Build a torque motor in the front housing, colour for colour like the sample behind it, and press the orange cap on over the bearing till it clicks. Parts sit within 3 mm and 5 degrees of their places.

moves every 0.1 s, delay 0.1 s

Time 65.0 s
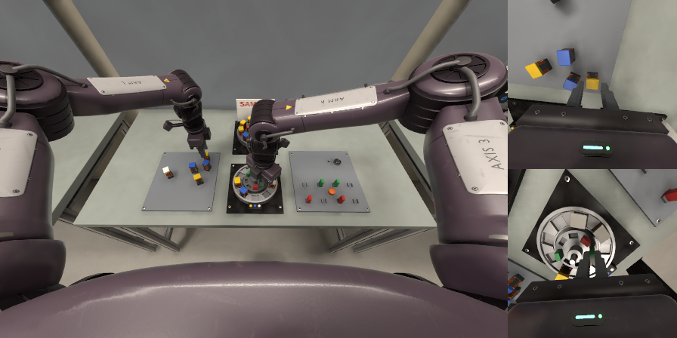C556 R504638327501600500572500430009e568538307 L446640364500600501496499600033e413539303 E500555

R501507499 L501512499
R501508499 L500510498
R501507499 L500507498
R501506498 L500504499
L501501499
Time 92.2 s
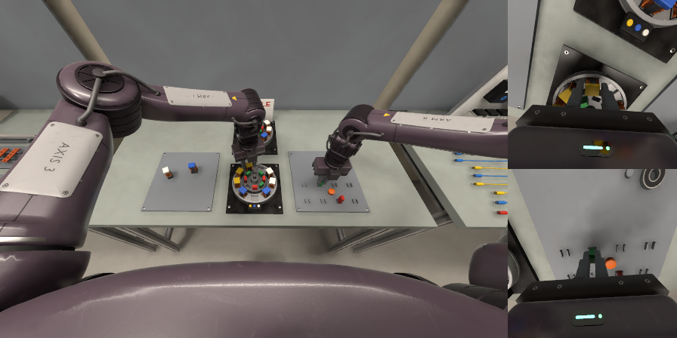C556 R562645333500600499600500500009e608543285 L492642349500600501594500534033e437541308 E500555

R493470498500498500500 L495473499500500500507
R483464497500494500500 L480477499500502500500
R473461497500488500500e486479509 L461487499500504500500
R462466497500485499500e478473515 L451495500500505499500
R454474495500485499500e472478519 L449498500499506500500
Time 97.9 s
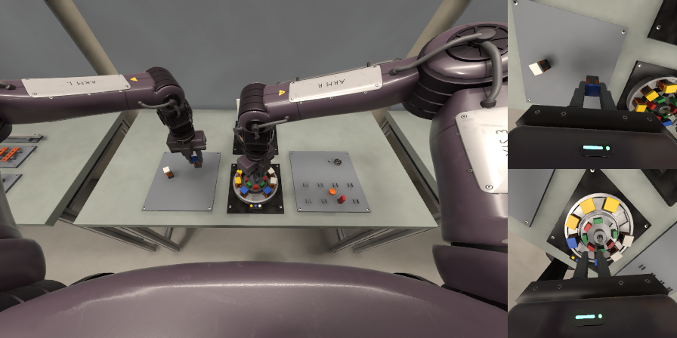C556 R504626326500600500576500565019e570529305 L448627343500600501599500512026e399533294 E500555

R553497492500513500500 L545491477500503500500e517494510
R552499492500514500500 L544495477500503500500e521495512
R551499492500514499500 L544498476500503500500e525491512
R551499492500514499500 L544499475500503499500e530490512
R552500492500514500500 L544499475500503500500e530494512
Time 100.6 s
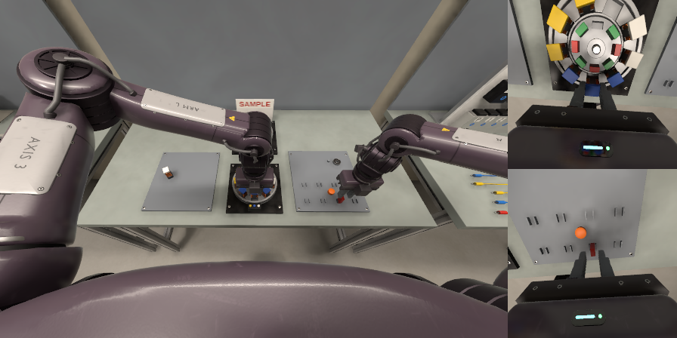C556 R577640317500600500600500500023e621542265 L498638317500600501600500500026e431537308 E500555

hold
R499500499 L499500499
R499503499 L499501499
R500506498 L499503498
R500509498 L499505498
R500510499e498507505 L499507499
R499510499 L499507499
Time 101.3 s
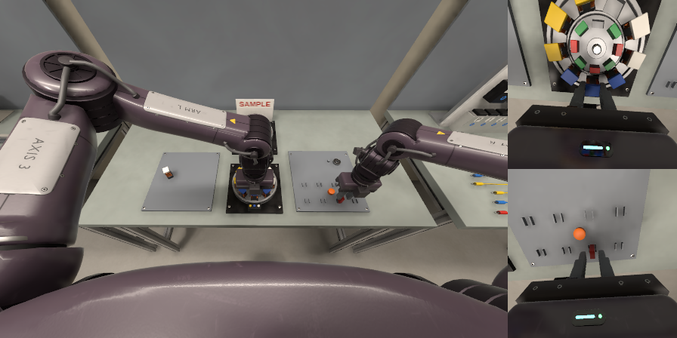C556 R577644316500600500600500500023e621543266 L498640317500600500600500500026e432538308 E500555

R499508499 L499506499
R499504499 L499506499
R499502498 L498504499
hold
hold
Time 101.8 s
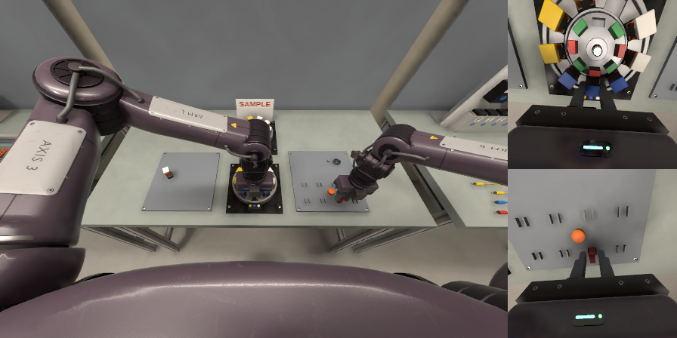C556 R577647316500600500600500500023e621545267 L498643317500600501600500500026e432540308 E500555

hold
R499499500500500500477 L499501499500500501510
L499501499500500500507
L499501499500500500500
hold
hold
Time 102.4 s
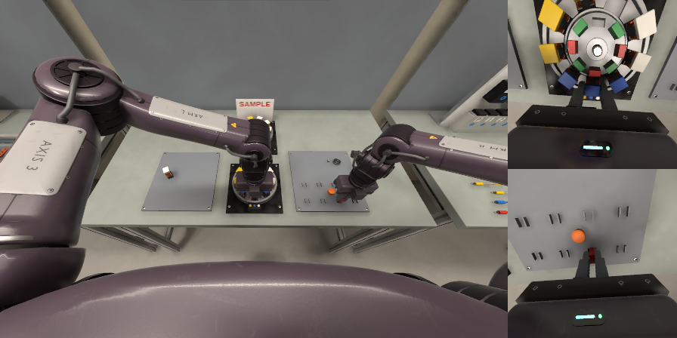C556 R577647317500600500600500500009e621545267 L498644317500600500600500500035e432540308 E500555

hold
R499495499 L499496499
R498489499 L499490498
R495481500500501500500 L498481499
R492475501500504500500 L496474500500501500500
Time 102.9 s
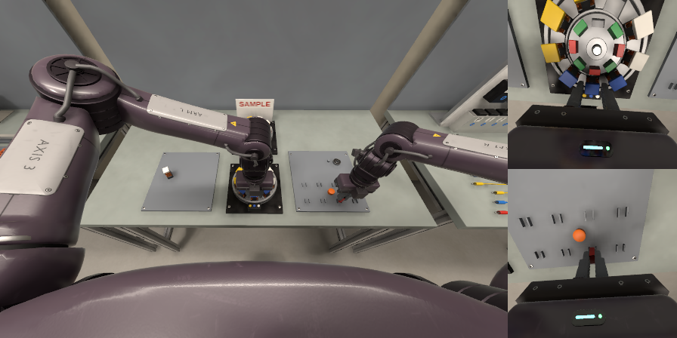C556 R576643317500600500600500499009e621544266 L497640317500600500600500500033e431538308 E500555

R486472503500508499500 L485475503500505500507
R479474505500514499500 L467485509500511500500e474485492
R474478508500517500500 L454494513500515500500e465487489
R470484509499518500500 L450498514500517500500e464491487
R468488509499518500500 L451499514500517500500e467494486
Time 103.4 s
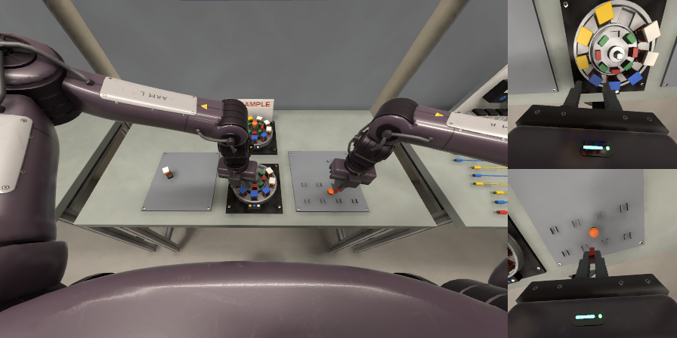C556 R565631321500600500596500473009e617539273 L480632323500600501598500479040e416530303 E500555

R468491509500518500500e480490527 L452499514500516500500e468493484
R468494509501518500500e476486527 L452499513500516500500
R467497510501518500500e474488527 L452499513500517500500
R467498510500518500500 L451500514500517500500
R467499510500518500500 L452500514500517500500e473509484
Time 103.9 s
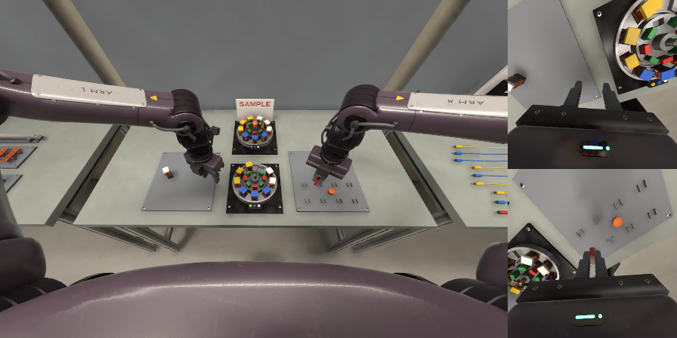C556 R549628326500600500584500445009e608534284 L456632330500600500588500452040e402527295 E500555

R467499510500518500500e472497523 L452499514500517501500e475511485
R467499510500518500500e469492522 L452500513500517501500e478511485
R467499510501518500500e469495520 L452499514500517500500e482508486
R467499509501518500500 L452499514500516500500e485505487
R468499509500518500500 L454499513501516500500e488509490
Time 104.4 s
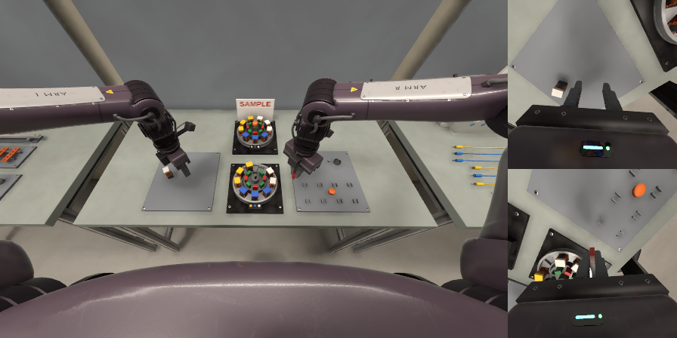C556 R532628331501600500560499420009e593532296 L430632338501600500568500427040e389532285 E500555

R469499510500518500500 L456500512501516501500
R468500510501518500500e469503514 L464504510500513501500
R468501510501518501500e466497512 L475508508500509501500e498510501
R468501510500518501500e466499511 L486509504500505501500e499513502
R469501510500518500500 L495508500500502500500
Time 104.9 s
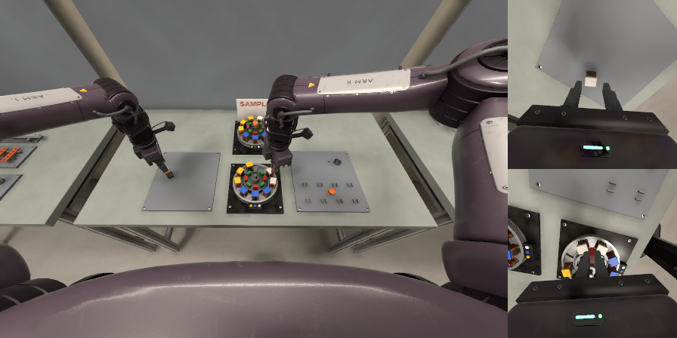C556 R514629337500600500529500404009e577533304 L411635344500600500550500413040e384536280 E500555

R470502509501517500500 L501505499
R472504508501516500500 L502502499
R478508506500513500500
R487516503500507500500
R495517501
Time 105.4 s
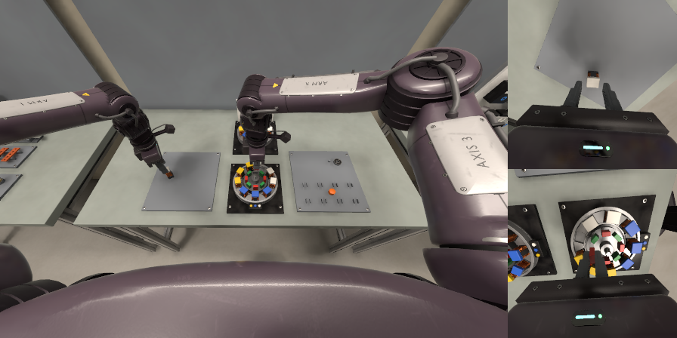C556 R499632342501600499501499400009e561537308 L411637344500600500549500413040e384538280 E500555

R500513500
R501507499
hold
hold
hold
hold
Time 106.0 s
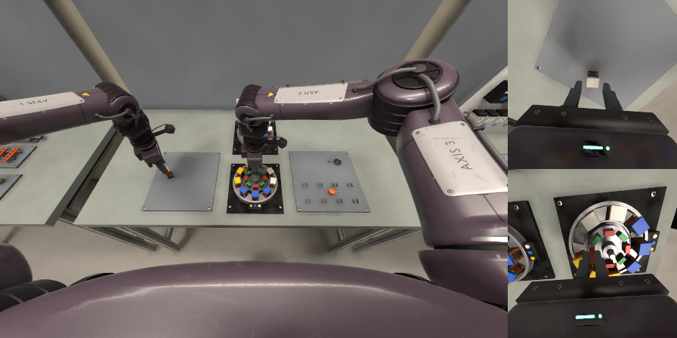C556 R498637342501600500501500400009e558541309 L411637344500600500549500413040e384538280 E500555

hold
R503499499 L502499498
R504499498
L502498499
R501499499
hold
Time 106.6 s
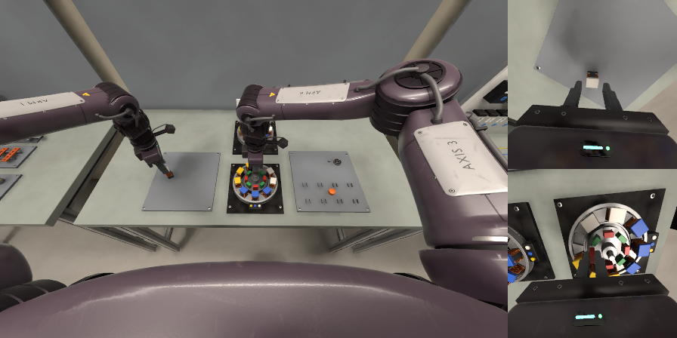C556 R498637342501600500501500400009e559541309 L411637344500600500549500413040e384538281 E500555

hold
R501501498 L501502498
R501502499500499500500 L501505498
R501504499 L501508499
R501505499 L501511499
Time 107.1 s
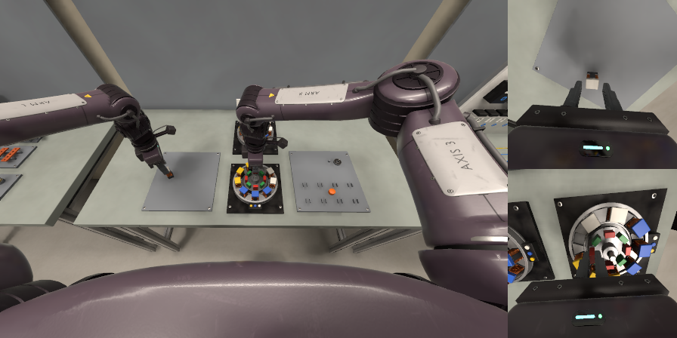C556 R498638342501600500502500400009e558541309 L411639344500600500549500413040e384539281 E500555

R501507499 L501512499
R501508499 L501511499
R501507498 L501508498
R501506498 L501504499
R501504499 L501501499
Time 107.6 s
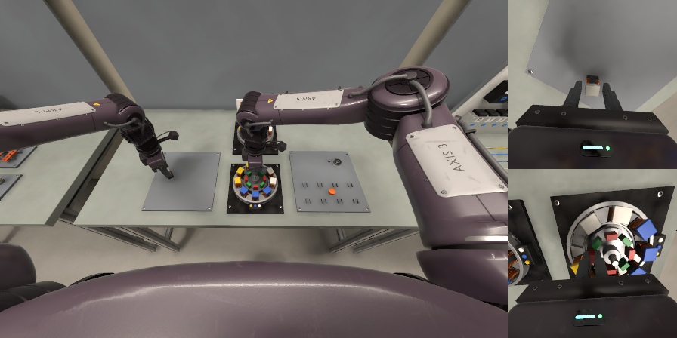C556 R498643342501600500502499400009e558544309 L411645344500600500549500413040e385541282 E500555

hold
hold
R502501499500500500510 L501500499500499500461
R502501499500500500506
hold
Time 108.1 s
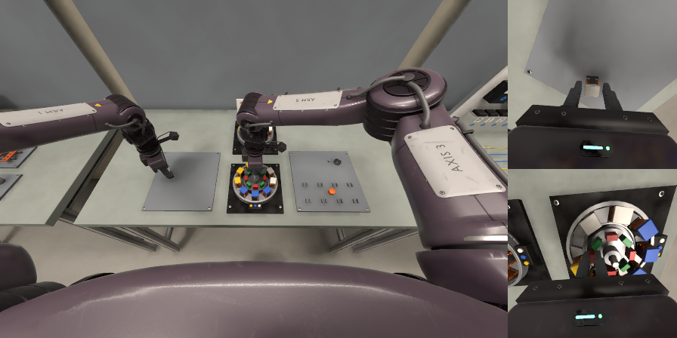C556 R498643343501600499502499400009e557544310 L411645344500600500550500413040e385541283 E500555

hold
hold
hold
L501498499
R500494498 L501493499
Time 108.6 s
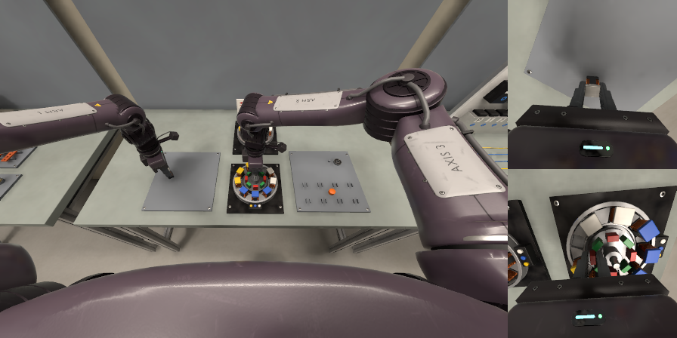C556 R498643342501600499502499400015e558544309 L411645344500600500550500413026e385541282 E500555

R501487498 L502485499
R504479499 L507476499
R508474500500500501531e505485498 L512468499500498500500
R522479503e517484496 L525465500500494501500
R540488507 L538466501500490501500
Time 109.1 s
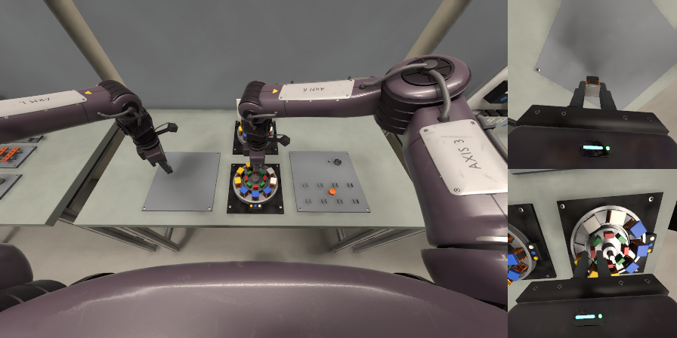C556 R503633343500600500502500400016e564537308 L417633344500600500553500415026e386537282 E500555

R550495509500500500500 L549474502500489500500e520488518
R552498510 L554484502500488500500
R551499510 L555491502500488500500
R550499509500501500500 L555496501500489500500e532497525
R549499508 L555498502500489500500e536493524
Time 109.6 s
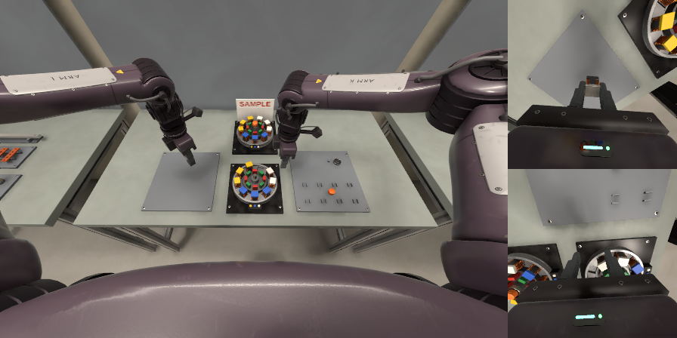C556 R526632349500600500502500400046e578535304 L441625346500600500569500428026e394533290 E500555

R550499508 L555499502500488500500e540496524
R551499509 L555499502500488500500e540502522
R550499509 L556499501500489499500e542501519
R549500509 L555499502501489499500e546497516
R549500509 L554499502501488500500e548500514
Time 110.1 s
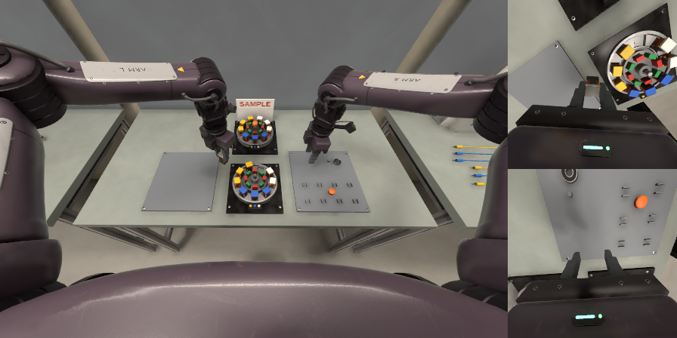C556 R556632355500600499501499400046e594535296 L475625347500600500584500446026e419531303 E500555

R549501509500501499500 L554499502500488500500e550505512
R549504509 L554501502500489500500
R545509509 L548507502501490500500
R540513507e504515500 L539514501501492499500
R530516505 L522520500501495499500
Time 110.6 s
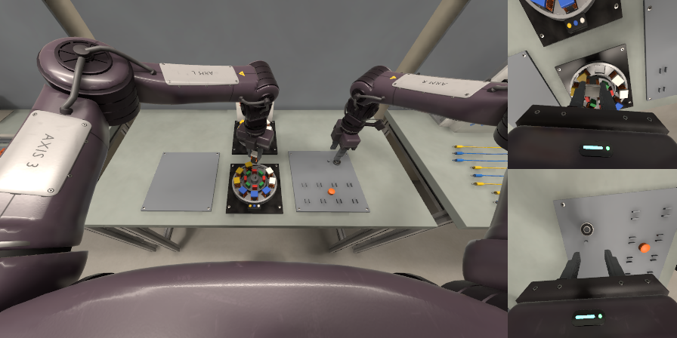C556 R581636360500600499500499400046e598538293 L502628349500600500593500464026e443536308 E500555

R519518502 L506524499
R508515501 L498520499
R502509500501501500500 L497512499
R500504498 L499505499
hold
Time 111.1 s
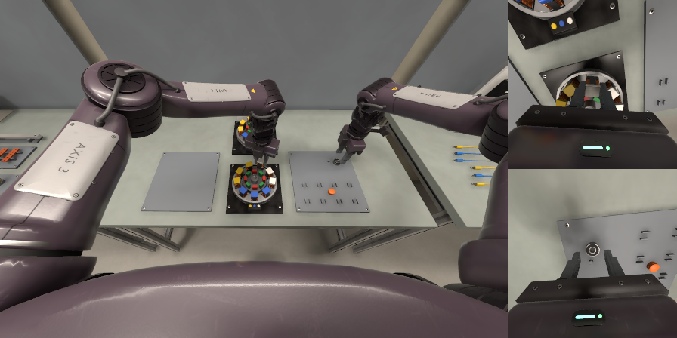C556 R587643362500600499500499400046e599543294 L504638349500600501594500466026e447541308 E500555

hold
hold
hold
hold
R498499499 L498499498
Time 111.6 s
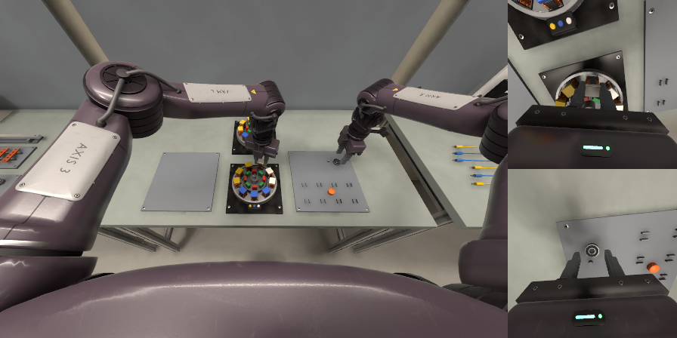C556 R587644362500600500499500400046e599543293 L504638349500600501594500465026e447542308 E500555

R497498499 L497499498
R497498498 L496499498
hold
hold
R499499499
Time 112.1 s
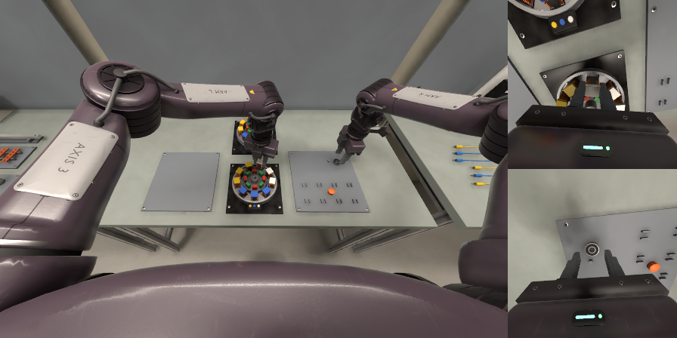C556 R587644362500600500499500400046e599543294 L503638349500600501594500465026e446542308 E500555

hold
R499502498 L499500499
R499504498 L500502498
R499508499 L500504498
R499511499 L499506498
R499512499 L499507499
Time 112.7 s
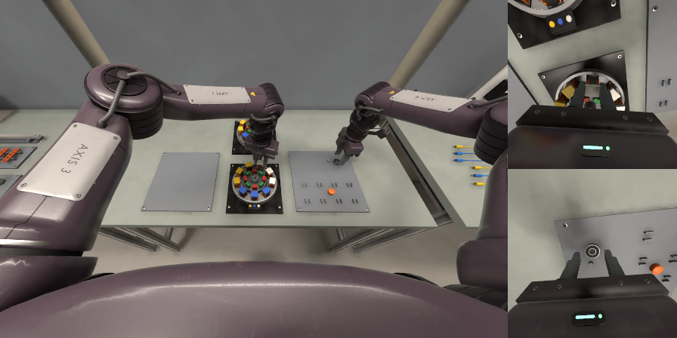C556 R587647362500600500499500400046e598544294 L503639349500600501594500466026e446542308 E500555

R499511499 L499507499
R499507498 L499506499
R499504498 L499505498
R499502498 L499503498
hold
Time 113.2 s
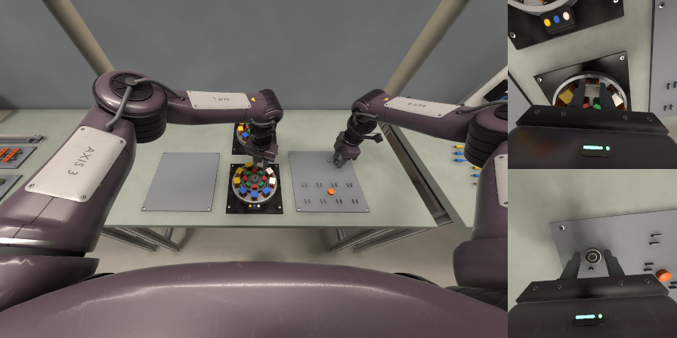C556 R587652362500600500499500400046e597547295 L503644349500600501594500465026e447545309 E500555

hold
R499498499500500500460 L499500499500500500510
R499498499500500500460 L499500499500500500507
R499499499500500500460
hold
R499499498500500499465
hold
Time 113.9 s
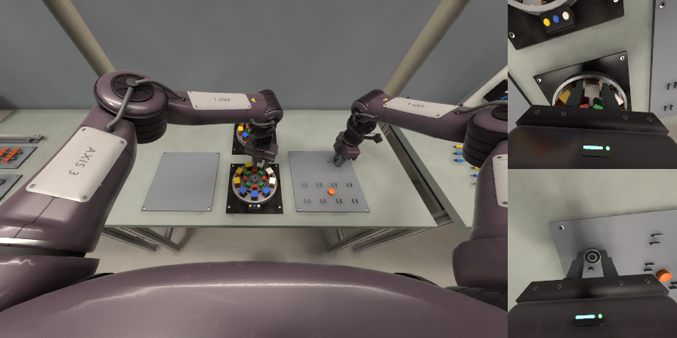C556 R587652362500600500499500400030e597548295 L504644349500600501594500465036e447545309 E500555

R499498498
R499493498 L498493498
R499486498 L498486498
R496477497 L499478498
R492470496 L498470498
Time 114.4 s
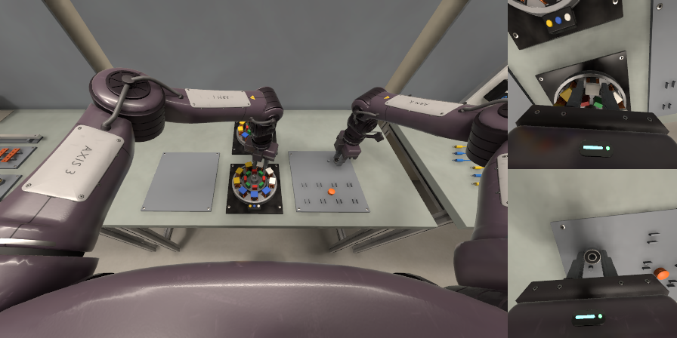C556 R587649362501600500499500400030e597546295 L503641349500600501594500465033e446543308 E500555

R483464494 L491462497
R472462491 L483457494500499500540e486469495
R462467487 L471462491500498500540e475468493
R456476485 L460472488499498500540e466474491
R452486484 L454483486499498500540e462477488
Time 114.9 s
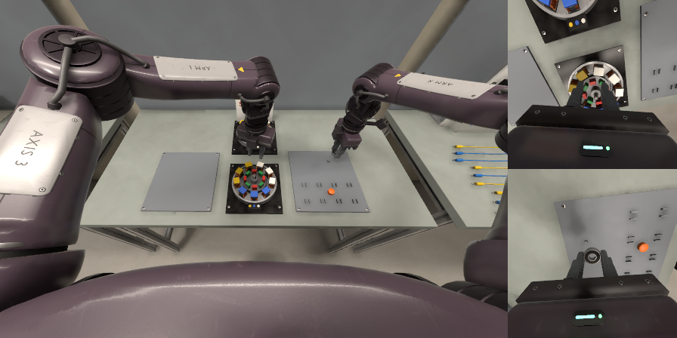C556 R575632358501600500499500400030e599537292 L496622347500600501594501467033e437530306 E500555

R450493484 L451489485500498500536
R450496484 L451494485
R450498484500500501500e482497512 L450498485499498500500
R450499483e477492513 L450500485
R450500483e474494514 L450499485500498500500
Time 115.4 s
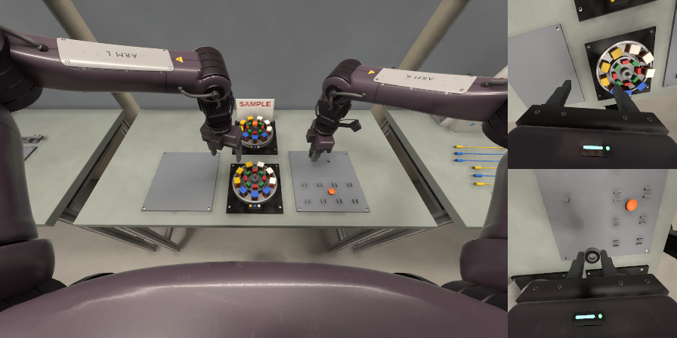C556 R549628350501600500499500400030e594535296 L471616340500600501595500470080e413522298 E500555

R450499483 L450500485500498500500
R450499483 L451500485500498500500
R450500484 L453501485500498501500
R451500484e463494513 L456502486e474503476
R453501484e462491510 L464503488499499500500
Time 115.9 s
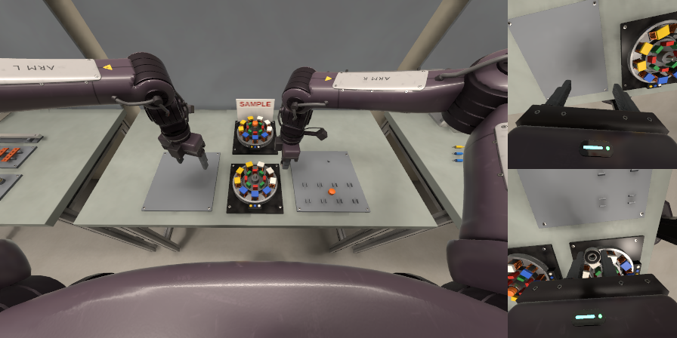C556 R522628341500600500499500400030e581534303 L444617332500600501596500474080e392524284 E500555

R456501485 L472503491500498500500
R464503488 L482504494
R473504491 L491504496
R483504493 L498503498e499506502
R492504496
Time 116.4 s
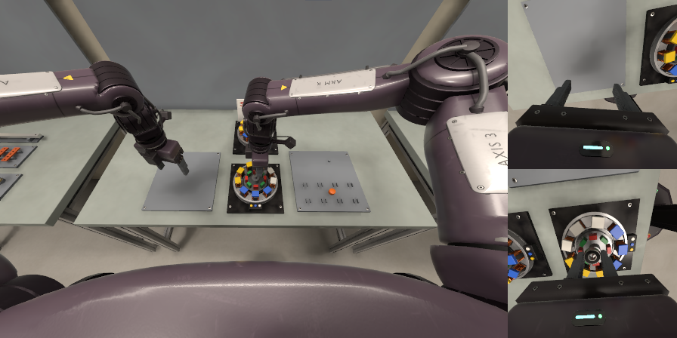C556 R500629335500600499499500400030e564533307 L431619329501600501597500475080e384526276 E500555

R497503498 L501499499
hold
hold
hold
hold
R502499499 L502499499
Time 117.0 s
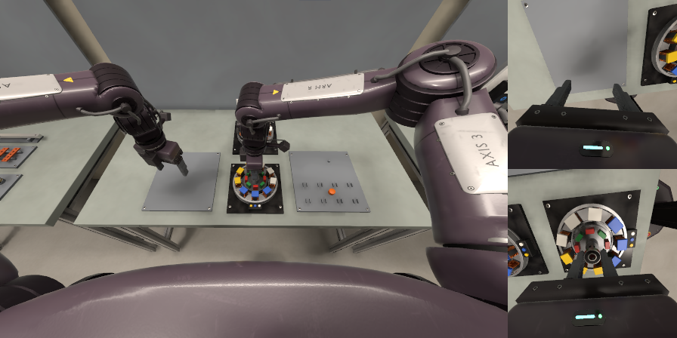C556 R497631334500600500499500400030e562535308 L430620328500600501597500475080e383528276 E500555

R504499499 L504499499
R504500499
hold
hold
hold
R500500498 L501499499
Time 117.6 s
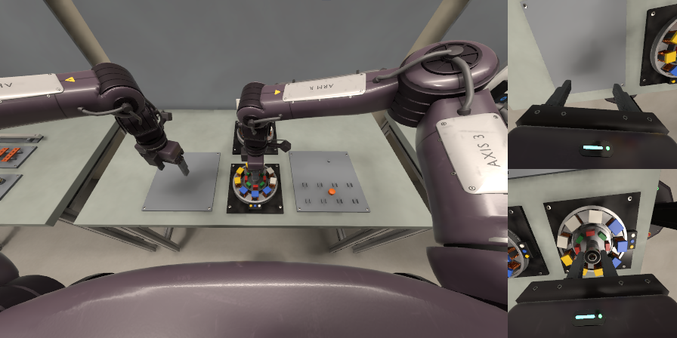C556 R498631334500600500499500400030e562535308 L431619329500600501597500475080e383527276 E500555

R500502498
R501504499
R502505499
R501506499
R501506499
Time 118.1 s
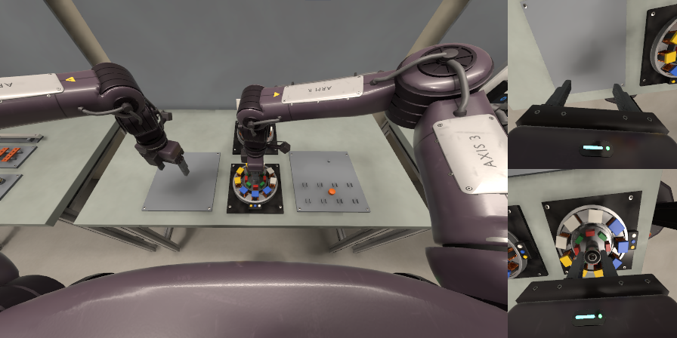C556 R498633334500600500499500400030e562536308 L431619329500600501597500475080e383527276 E500555

R501503499
hold
R501500498
hold
R501499499
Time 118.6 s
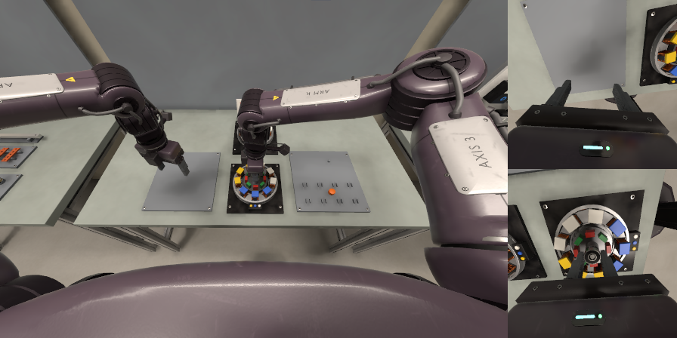C556 R498635333500600500499500400030e562537308 L431619329500600501597500475080e383527276 E500555

hold
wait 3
R501503499
R501506499
R501507499
R501506499500500500510
